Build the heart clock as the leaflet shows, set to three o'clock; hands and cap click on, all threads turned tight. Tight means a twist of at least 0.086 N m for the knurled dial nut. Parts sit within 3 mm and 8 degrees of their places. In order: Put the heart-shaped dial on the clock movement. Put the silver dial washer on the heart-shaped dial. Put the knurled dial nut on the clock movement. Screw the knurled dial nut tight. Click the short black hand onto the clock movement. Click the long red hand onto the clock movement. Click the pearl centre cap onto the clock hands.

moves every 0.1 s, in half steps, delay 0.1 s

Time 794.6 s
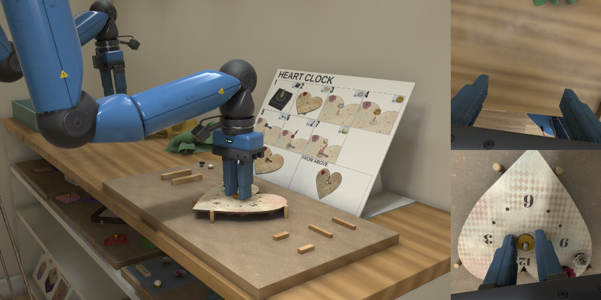C515 R500584484500600500420500560026e432535442 L415551604508600502554497416094e366520543

R500498500500398500500
R500500500500398500500
R500500500500398500500
R500500500500398500500
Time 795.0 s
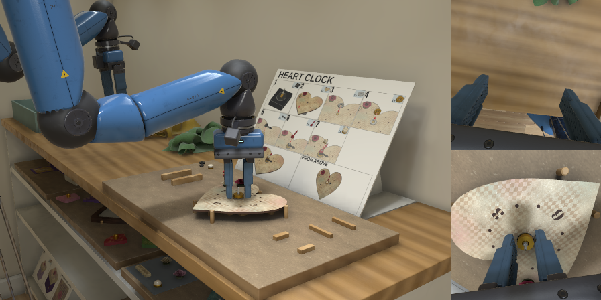C515 R500584484500600500401500486026e432535443 L415551604508600502554497416094e366520543

R500500500500398500500
R500498500500398500500
R499498498500398500500
R499500498500398500500
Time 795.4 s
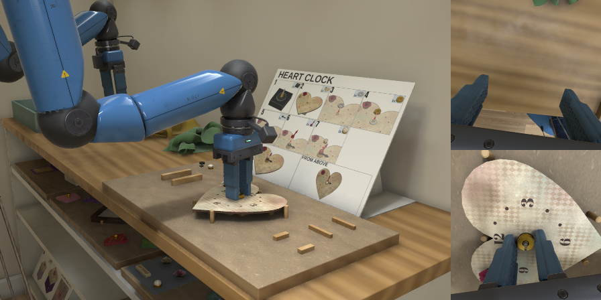C515 R500584484500600500432500427026e433535443 L415551604508600502554497416094e366520543

R500500500500406500500
R500500500500442500500
R500500500500480500500
hold
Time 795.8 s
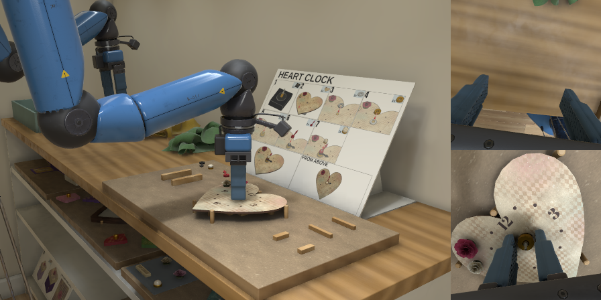C515 R500584484500600500499500400026e433535443 L415551604508600502554497416094e366520543

R500498500500500500489
hold
hold
hold
hold
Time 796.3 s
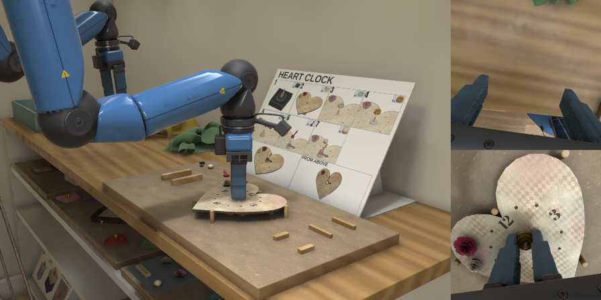C515 R500584484500600500501500400019e433535443 L415551604508600502554497416094e366520543

hold
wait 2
R500500500500544500500
R500500500500588500500
R500500500500600500500
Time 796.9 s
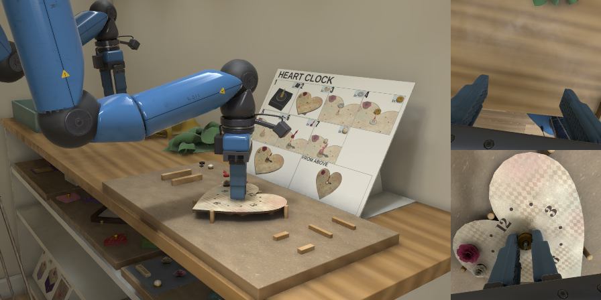C515 R500584484500600500487500401019e433535443 L415551604508600502554497416094e366520543

R500500500500602500500
R499500498500602500500
R499500498499602498500
R500500500500602500500
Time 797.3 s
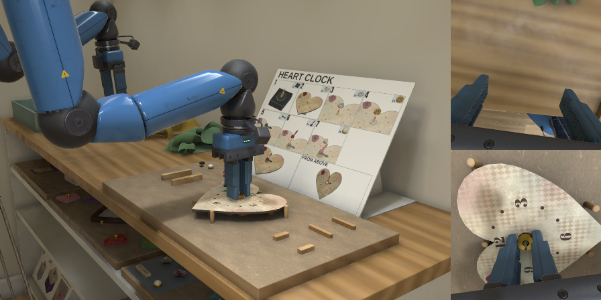C515 R500584484500600500415500447019e433535443 L415551604508600502554497416094e366520543

R500500500500602500500
R500500500500602500500
R500500500500602500500
R500500500500602500500
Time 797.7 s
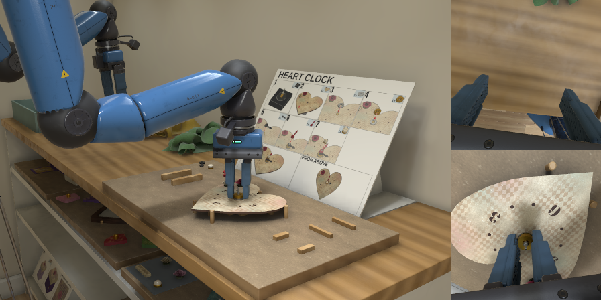C515 R500584484500600500401500513019e433535443 L415551604508600502554497416094e366520543

R500500500500602500500
R500500500500602500500
R500500500500602500500
R498500501500602500500
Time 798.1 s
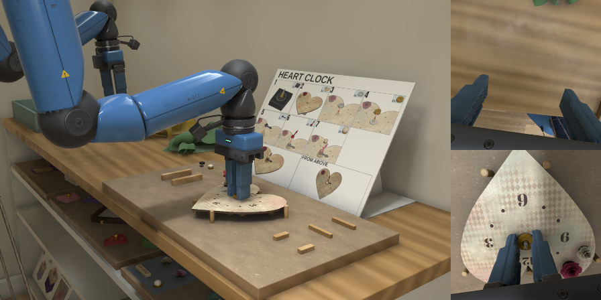C515 R500584484500600500447500585019e433535443 L415551604508600502554497416094e366520543

R498500501500602500500
R498500501500602500500
R498500501500602500500
R498500501500602500500
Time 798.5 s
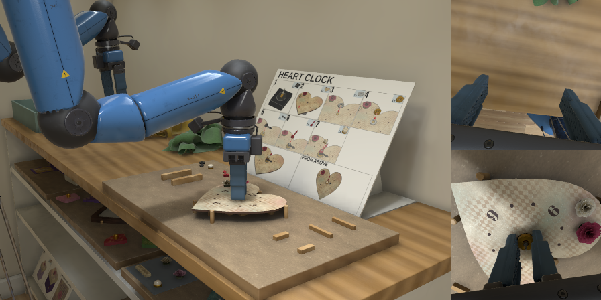C515 R500584484500600500513500599019e433535443 L415551604508600502554497416094e366520543

R498502501500602500500
R500502500500602500500
R500500500502602499500
R498500501502602499500
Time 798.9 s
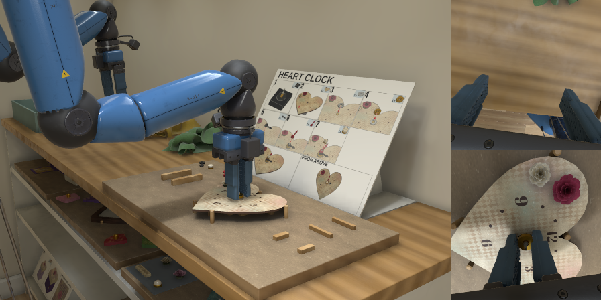C515 R500584484500600500585500553019e433535443 L415551604508600502554497416094e366520543

R498500501500602500500
R500500500500602500500
R500500500500602500500
R500500500500602500500
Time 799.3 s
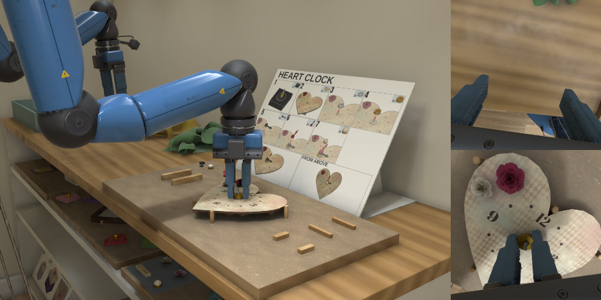C515 R500584484500600500597500478019e433535443 L415551604508600502554497416094e366520543

R500500500500594500510
R500500500500558500507
R500500500500520500500
hold
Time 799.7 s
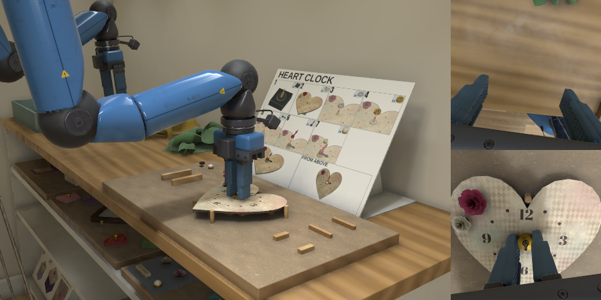C515 R500584484500600500571500430019e433535443 L415551604508600502554497416094e366520543

hold
hold
R500500500500492500500
R500500500500456500500
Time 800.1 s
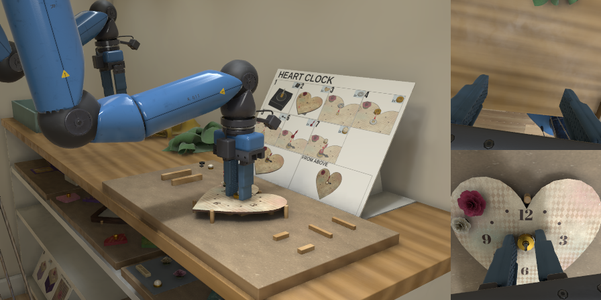C515 R500584484500600500572500430026e433535443 L415551604508600502554497416094e366520543

R500500500500418500500
R500498500500402500500
R500498500500398500500
R500500500500398500500
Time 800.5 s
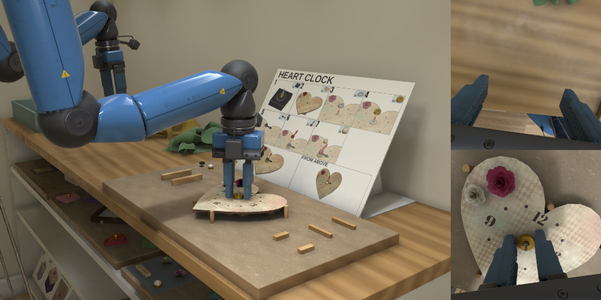C515 R500584484500600500599500484026e433535443 L415551604508600502554497416094e366520543

R499500498500398500500
R499500498500398500500
R500498500500398500500
R500498500500398500500
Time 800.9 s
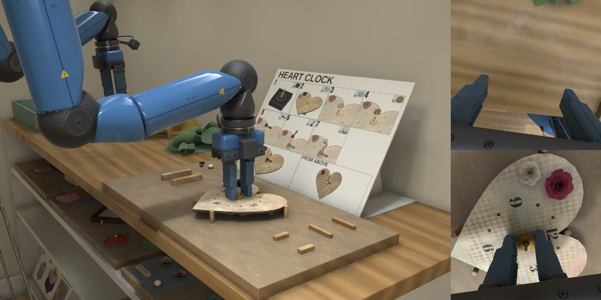C515 R500585484500600500581500559026e432535442 L415551604508600502554497416094e366520543

R500500500500398500500
R500500500500398500500
R499500498500398500500
R499500498500398500500
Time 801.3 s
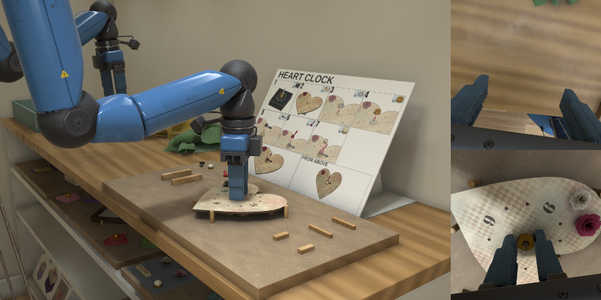C515 R500584484501600500515500599026e432535442 L415551604508600502554497416094e366520543

R500500500500398500500
R500498500498398501500
R500498500498398501500
R500500500500398500500
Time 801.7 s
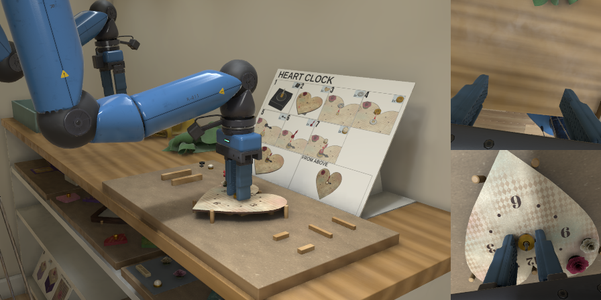C515 R500584484500600500441500581026e432535442 L415551604508600502554497416094e366520543

R500500500500398500500
R500500500500398500500
R500500500500398500500
R500498500500398500500
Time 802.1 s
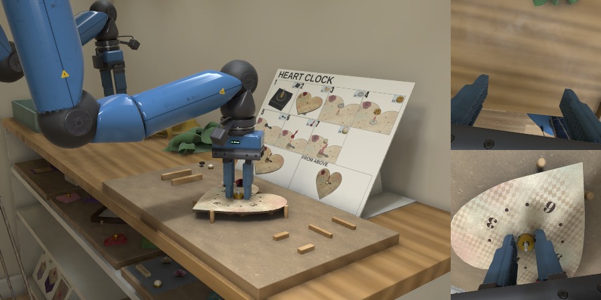C515 R500585484500600500401500516026e433535443 L415551604508600502554497416094e366520543

R500498500500398500500
R500500500500398500500
R499500498500406500500
R499500498500442500500
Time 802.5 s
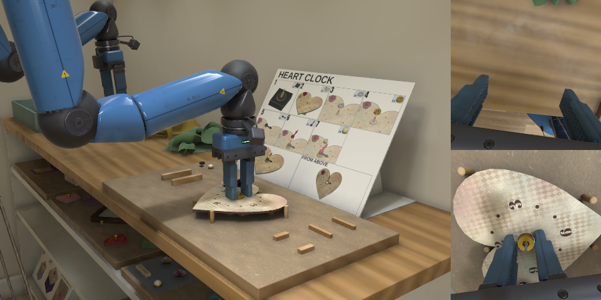C515 R500584484500600500419500442026e433535443 L415551604508600502554497416094e366520543

hold
hold
R498498501500500500487
hold
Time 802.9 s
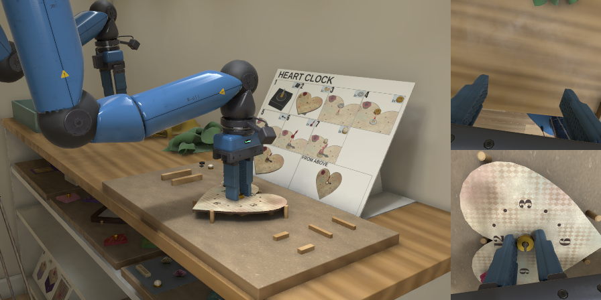C515 R500585484500600500430500429026e433535442 L415551604508600502554497416094e366520543

R500500500
hold
hold
hold
R500500500500500500493
R500500500500500500504
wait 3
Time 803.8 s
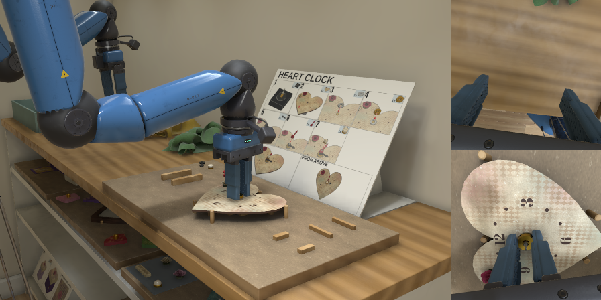C515 R500584484500600500430500429019e433535443 L415551604508600502554497416094e366520543

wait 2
R500500500500542500500
R500500500500586500500
R500500500500598500500
R500500500500598500500
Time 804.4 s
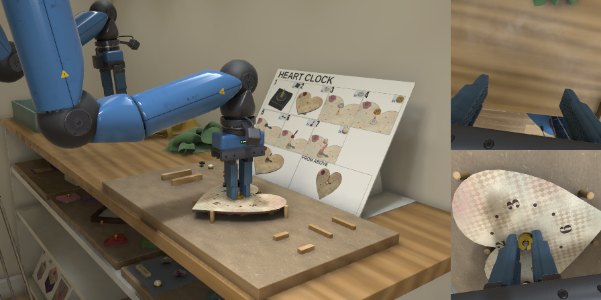C515 R500584484500600500407500464019e432535443 L415551604508600502554497416094e366520543

R500500500500598500500
R500500500500600500500
R500500500500600500500
R500500500500598500500
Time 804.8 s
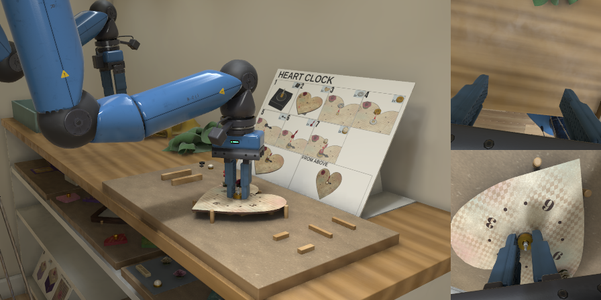C515 R500584484500600500407500538019e432535443 L415551604508600502554497416094e366520543

R500500500500598500500
R500500500500600500500
R500500500500600500500
R500502500500598500500
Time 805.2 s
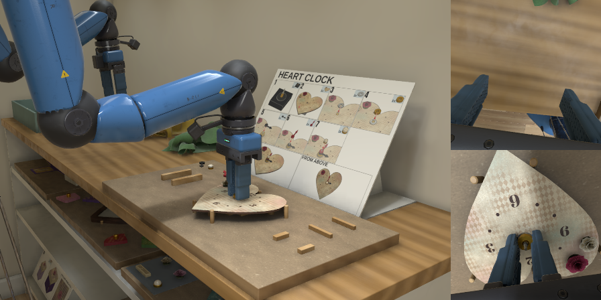C515 R500584484500600500459500591019e433535443 L415551604508600502554497416094e366520543

R500500500500600500500
R500500500500600500500
R500500500500600500500
R500500500500600500500
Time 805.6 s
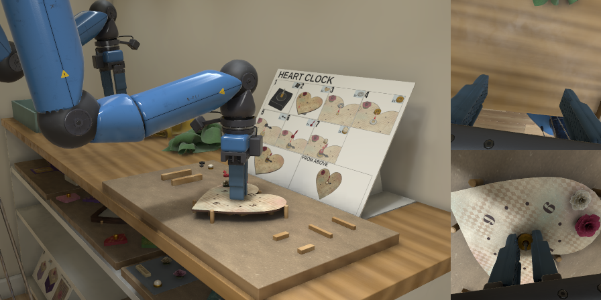C515 R500584484500600500533500594019e433535443 L415551604508600502554497416094e366520543

R498500501500598500500
R498500501500600500500
R500500500502600499500
R500500500502600499500
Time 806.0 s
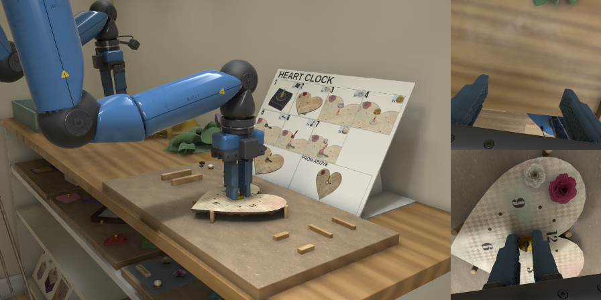C515 R500584484500600500589500545021e433535443 L415551604508600502554497416094e366520543

R500500500500600500490
R500500500500594500500
R499500498500558500500
hold
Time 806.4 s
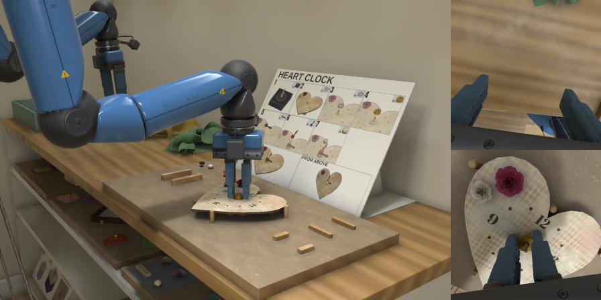C515 R500584484500600500597500477019e432535443 L415551604508600502554497416094e366520543

hold
R499500498500502500504
hold
hold
R499500498500500500511
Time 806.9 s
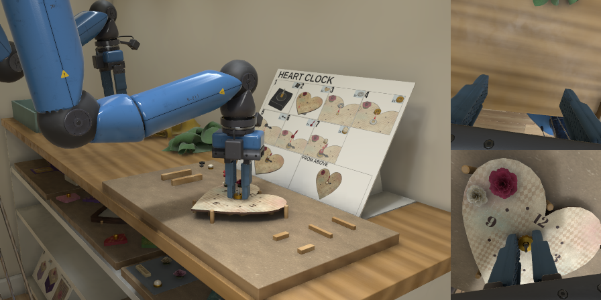C515 R500584484500600500597500474019e432535442 L415551604508600502554497416094e366520543

hold
hold
hold
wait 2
R498490501
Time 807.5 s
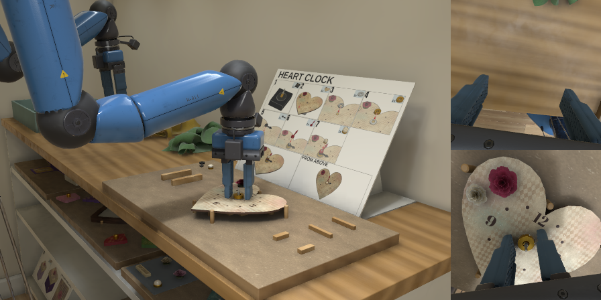C515 R500585484500600500597500474030e432535442 L415551604508600502554497416094e366520543

R499478503
R496464514503500498500
R492456530509498492500
R483464559515494486500
